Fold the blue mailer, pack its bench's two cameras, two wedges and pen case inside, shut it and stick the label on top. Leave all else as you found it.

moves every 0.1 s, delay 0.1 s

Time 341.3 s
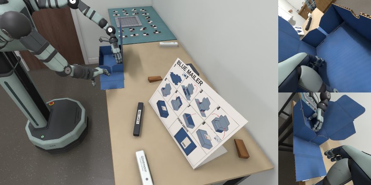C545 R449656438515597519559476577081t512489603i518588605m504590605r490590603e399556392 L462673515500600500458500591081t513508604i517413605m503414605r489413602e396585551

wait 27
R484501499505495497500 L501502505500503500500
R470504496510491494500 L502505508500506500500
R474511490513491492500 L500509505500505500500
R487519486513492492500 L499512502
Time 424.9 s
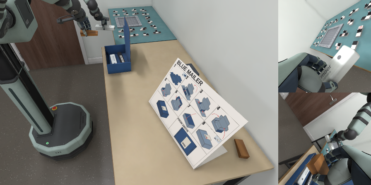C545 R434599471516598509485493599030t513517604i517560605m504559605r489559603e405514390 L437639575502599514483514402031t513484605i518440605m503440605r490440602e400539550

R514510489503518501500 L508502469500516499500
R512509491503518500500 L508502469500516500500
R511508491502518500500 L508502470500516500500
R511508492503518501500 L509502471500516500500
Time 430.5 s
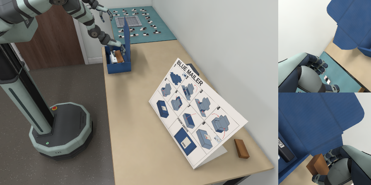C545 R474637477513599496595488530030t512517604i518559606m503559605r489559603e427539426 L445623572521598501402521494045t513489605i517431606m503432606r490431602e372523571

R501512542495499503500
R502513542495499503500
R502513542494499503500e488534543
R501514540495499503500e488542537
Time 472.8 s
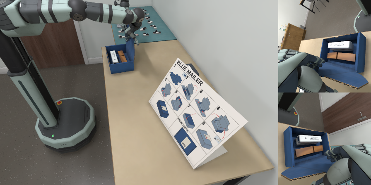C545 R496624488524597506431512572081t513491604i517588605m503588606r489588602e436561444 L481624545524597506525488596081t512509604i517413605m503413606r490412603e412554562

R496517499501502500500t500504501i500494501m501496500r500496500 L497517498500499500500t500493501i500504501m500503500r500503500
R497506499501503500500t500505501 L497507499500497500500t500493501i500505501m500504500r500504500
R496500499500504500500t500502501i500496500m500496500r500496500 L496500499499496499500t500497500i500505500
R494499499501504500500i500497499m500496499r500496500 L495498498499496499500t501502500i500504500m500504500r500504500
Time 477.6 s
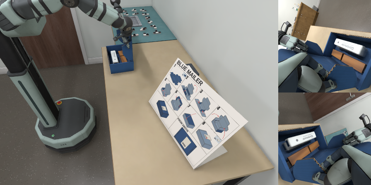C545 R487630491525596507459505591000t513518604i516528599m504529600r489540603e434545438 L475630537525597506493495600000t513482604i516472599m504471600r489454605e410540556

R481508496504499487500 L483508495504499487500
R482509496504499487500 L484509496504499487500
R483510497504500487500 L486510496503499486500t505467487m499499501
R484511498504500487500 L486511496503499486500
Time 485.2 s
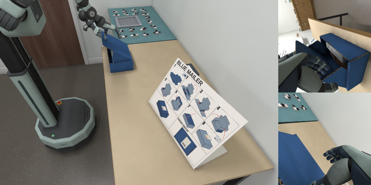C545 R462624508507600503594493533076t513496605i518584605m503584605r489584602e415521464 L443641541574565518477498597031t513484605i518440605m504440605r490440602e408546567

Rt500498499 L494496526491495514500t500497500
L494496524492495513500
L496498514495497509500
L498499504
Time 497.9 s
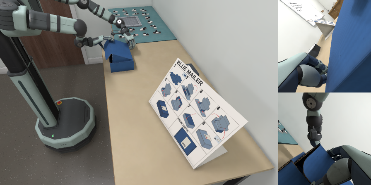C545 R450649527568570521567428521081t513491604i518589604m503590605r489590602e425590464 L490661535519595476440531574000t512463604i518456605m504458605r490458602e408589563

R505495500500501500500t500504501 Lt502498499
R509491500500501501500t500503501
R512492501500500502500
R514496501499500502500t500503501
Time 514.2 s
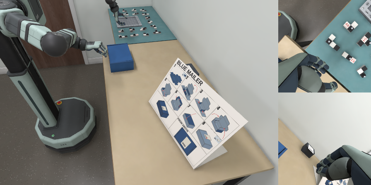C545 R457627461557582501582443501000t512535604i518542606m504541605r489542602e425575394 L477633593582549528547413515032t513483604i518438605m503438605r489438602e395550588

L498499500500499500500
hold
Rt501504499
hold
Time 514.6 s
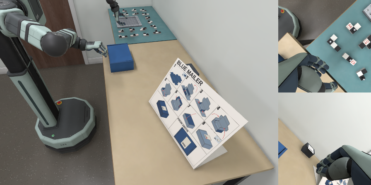C545 R457627461557582501582443501000t512535604i518542606m504541605r489542602e425575394 L477633594581550531547414518032t513483604i518438605m503438605r489438602e395551588

B504496494
B511488483
B519479470
B527470458
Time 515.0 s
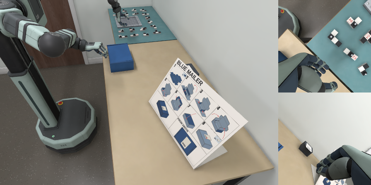C545 R459627456558582499582442499000t512535604i518542606m504541605r489542602e425575390 L483633588582550528547413517032t513483604i518438605m503438605r489438602e400551585

L503499494 B533463449
B537457441
B540454436
B541452434
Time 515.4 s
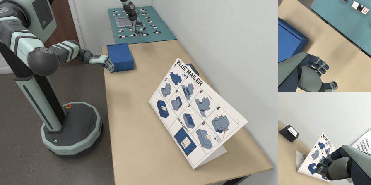C545 R472627420556582490581443485000t512535604i518542606m504541605r489542602e426575365 L517633546585551514550414508032t513483604i518438605m503438605r489438602e431551560

B541452434
B539454437
B535459443
Rt500503499 B531465451
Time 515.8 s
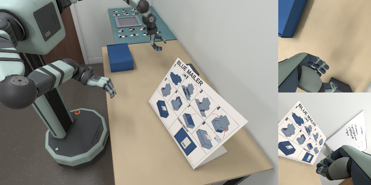C545 R477627376553582479576443469000t512535604i518542606m504541605r489542602e422575331 L547633491586550497550414498032t513483604i518438605m503438605r489438602e466551522

B525472461
B517481473
B509490485
hold
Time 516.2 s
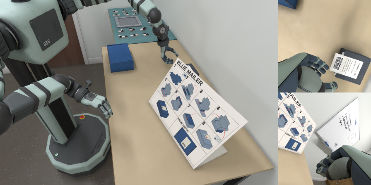C545 R476628352551582474573443461000t512535604i518542606m504541605r489542602e416575311 L558633458586550488550414492032t513483604i518438605m503438605r489438602e483550495

hold
hold
hold
hold
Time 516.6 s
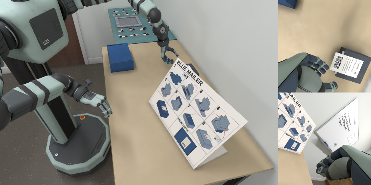C545 R476627353551582473572443462000t512535604i518542606m504541605r489542602e415575310 L557633460586550488550413493032t513483604i518438605m503438605r489438602e484550494

hold
hold
hold
hold
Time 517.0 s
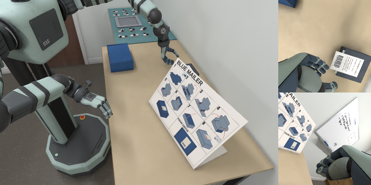C545 R476627352551582473572443461000t512535604i518542606m504541605r489542602e415575310 L558633458586550488550414493032t513483604i518438605m503438605r489438602e484551493

hold
hold
hold
Rt500504499
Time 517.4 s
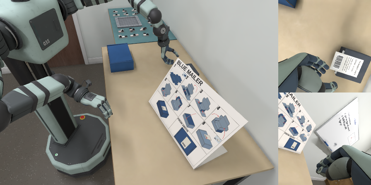C545 R476627352551582473572443461000t512535604i518542606m504541605r489542602e415575310 L558633459586550488550414493032t513483604i518438605m503438605r489438602e484551493

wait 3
Rt500503499
hold
L498508500
L496523501
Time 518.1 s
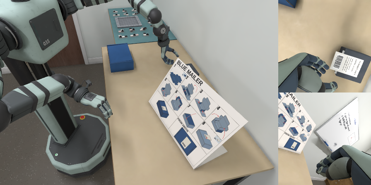C545 R476627353551582473572443461000t512535605i518542606m504541605r489542602e415575310 L558633459586550488550414493032t513483604i518438605m503438605r489438602e484551493

L496534501
L496537501
L495537501
Rt501504499 L495537502500499499500
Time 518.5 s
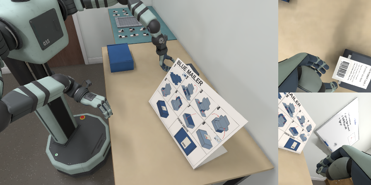C545 R476627353551582473572443461000t512535605i518542606m504541605r489542602e415575310 L556648459586550488550414493032t513483604i518438605m503438605r489438602e485558492

L495528501
L497512501
hold
Rt500503499
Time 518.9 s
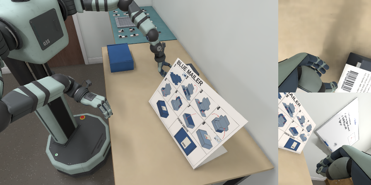C545 R476627353551582473572443461000t512535605i518542606m504541605r489542602e415575310 L556658459586550488549413493032t513483604i518438605m503438605r489438602e486566490

L498499500
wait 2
L499499499
hold
L499500500
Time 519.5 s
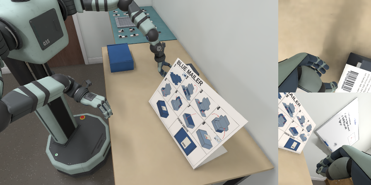C545 R476627353551582473572443461000t512535605i518542606m504541605r489542602e415575310 L555658459586550488549413493032t513483604i518438605m503438605r489438602e486566490

hold
Rt501504499
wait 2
Rt500503499
L503501501
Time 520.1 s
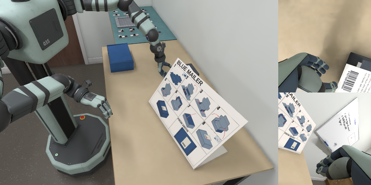C545 R476627353551582473572443461000t512535605i518542606m504541605r489542602e415575310 L555658459586550488549413493032t513483604i518438605m503438605r489438602e486566489

L511504503500501500500
L517505504
L520503505
L515501504
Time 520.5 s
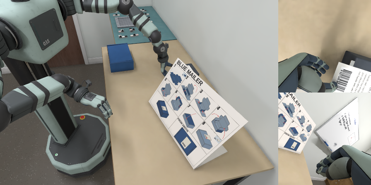C545 R476627353551582473572443461000t512535605i518542606m504541605r489542602e415575310 L561660460586550488550413493032t513483604i518438605m503438605r489438602e486569486

L506499502
hold
hold
Lt500497500i500503500m500503500r500503500
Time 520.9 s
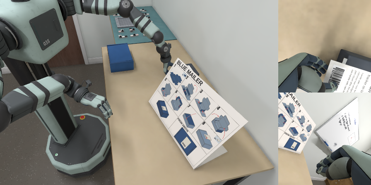C545 R476627353551582473572443461000t512535605i518542606m504541605r489542602e415575310 L564660461586550488549413493032t513483604i518438605m503438605r489438602e486571483

Lt500496500i500505500m500505500r500505500
Lr500505500
Lt500497500i500505500m500505500r500505500
Lt500497500i500505500m500505500r500505500
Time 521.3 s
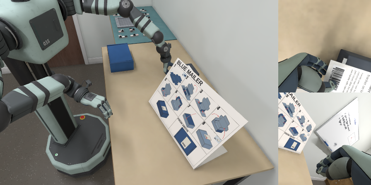C545 R476627353551582473572443461000t512535605i518542606m504541605r489542602e415575310 L564660461586550488549413493024t513480604i518443605m504443605r489443602e486571483

Lt500497500i500505500m500505500r500505500
Lt500501500i500505500m500505500r500505500
Li500505500m500505500r500505500
Li500505500m500505500r500505500
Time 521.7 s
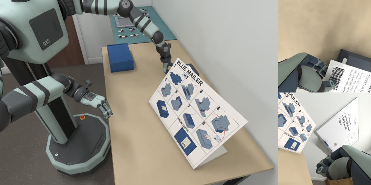C545 R476627353551582473572443461000t512535605i518542606m504541605r489542602e415575310 L564660461586550488549413493017t513479604i518448605m504449605r489449602e486571483

Li500505500m500505500r500505500
Li500506500m500505500r500505500
Li500506500m500505500r500505500
Lt500495500i499503499m500501500r500504500
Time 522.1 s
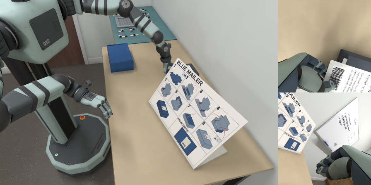C545 R476627353551582473572443461000t512535605i518542606m504541605r489542602e415575310 L564660461586550488549413493012t513480604i518455606m504455605r489455602e486571483

Lt501482496i499509496m500504498
Lt500496500i500502499m500502500
Lt500493498i500504498m500502499r500504500
Lt500492498i500502499r500504500
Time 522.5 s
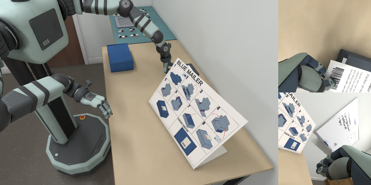C545 R476627353551582473572443461000t512535605i518542606m504541605r489542602e415575310 L564660461586550488549413493005t513477604i517461604m503458605r489458602e486571483

Lt501489497i500503498m500503499
L495498499t501487497
L490494498t501486497i500502499
L485491497t501485496i499503499m500502499
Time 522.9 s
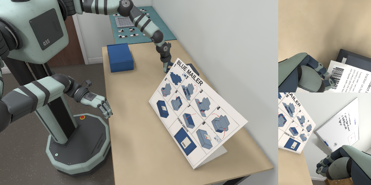C545 R477627353551582473572443461000t512535605i518542606m504541605r489542602e415575310 L564659461586549488549413493001t513476604i517464603m503461604r489461602e486571484

L482488497t501485496i499504498m500502499
L485485498t502486496m500504499
L488486498i499507497m501505498
L492481498t502487496i499509496
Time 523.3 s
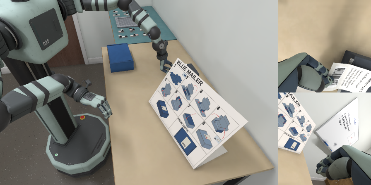C545 R476627353551582473572443461000t512535605i518542606m504541605r489542602e415575310 L558654460586550488549413493000t513471604i517462604m503461605r489462602e486565489

L495471499t502486495i500510495m501505497
L497463499t502484494i500510495
L497461500t501482493m500506497
L497461500
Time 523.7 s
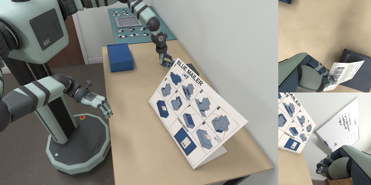C545 R476627353551582473572443461000t512535605i518542606m504541605r489542602e415575310 L556641459586550488549413493000t513471604i518463604m504462604r489462602e485557493

L497462500t502481492i498510494m500507496
L497471500t502479491i498511494
L498486500
Lt502478490i498512493m499508495
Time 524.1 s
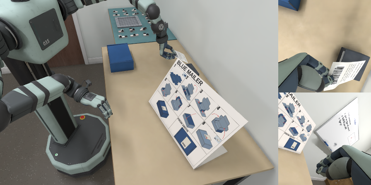C545 R476627353551582473572443461000t512535605i518542606m504541605r489542602e415575310 L555627459586550488549413493000t513470604i517463604m505462604r489462602e482548496

L500500500
Lt503476490i498514493m499509495
Lt503475489
Lt503475488i498515492m500510494
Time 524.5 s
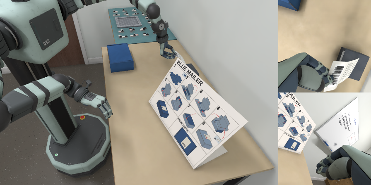C545 R476627353551582473572443461000t512535605i518542606m504541605r489542602e415575310 L555628459586550488549413493000t514470604i518462604m504462605r489462602e482547496

Lt503474487i497516491
Lt503473486 B499500501
Lt503472485i497517490m501510493 B495503508
B487507520
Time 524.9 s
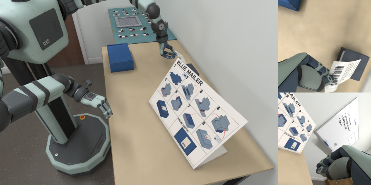C545 R476627353551582474573443462000t512535605i518542606m504541605r489542602e415575310 L555628460586550488549413493000t514469604i518463604m504463604r489462602e482547496

Lt503471484i497518489m501511492 B477512535
Lt502476489i497515492m501509494 B468516548
Lt502479490i497514492 B460519558
B455521566
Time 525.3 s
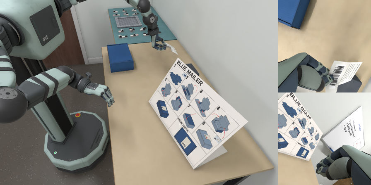C545 R476627373553582480577443471000t512535605i518542606m504541605r489542602e419575321 L541628489587550498550413499000t514469603i518462604m504463604r489462602e468547514

B453522570
B452523571
B453522570
B457520565
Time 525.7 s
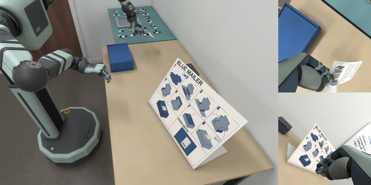C545 R468627411557582492581443488000t512535605i518542606m504541605r489542602e424575347 L507628538585550517549413509000t514469603i518462604m504463604r489462602e431547545

B462518556
B469515545
B479511533
B489506519
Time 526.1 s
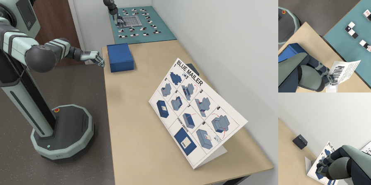C545 R456627437557582501582443501000t512535605i518542606m504541605r489542602e424575368 L475627568581550530547413517000t514469603i518462604m504463604r489462602e397547564

hold
hold
hold
hold
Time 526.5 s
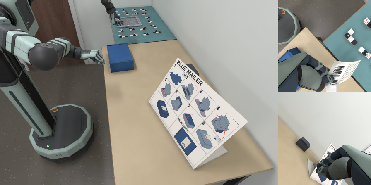C545 R457628439557582502582443502000t512535605i518542606m504541605r489542602e424575372 L473628571580550532547413518000t514469603i518462604m504463604r489462602e390548567

hold
hold
Lt500479491i497514493m501510494
hold
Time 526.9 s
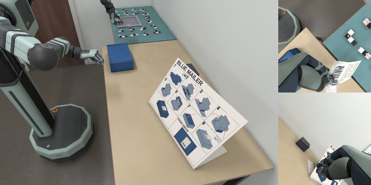C545 R455627440557582502582443502000t512535605i518542606m504541605r489542602e424575372 L471627571581550532546413518000t514469603i518462604m504463604r489462602e390547567

hold
hold
hold
hold
